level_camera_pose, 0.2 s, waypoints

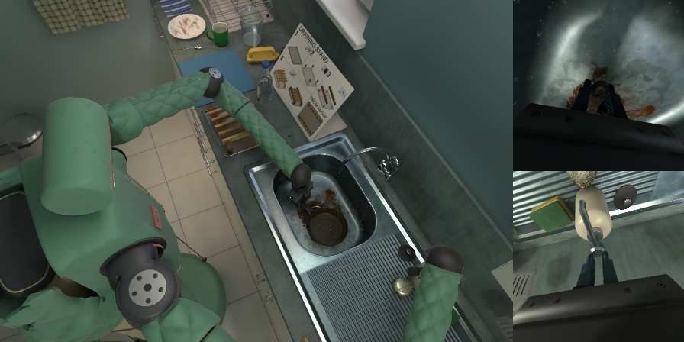R 580 1076 272, 46 86 19, -39 0 92, 14. L 195 1385 621, 11 99 -11, 70 0 71, 27. Base. Camera 2140, 0 87 49, 100 0 0
R645769318546586519461500592014 L549846405511599489570500571027 B500500500

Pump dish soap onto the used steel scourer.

R645771318546587519461500592014 L549846405511599488571500571000
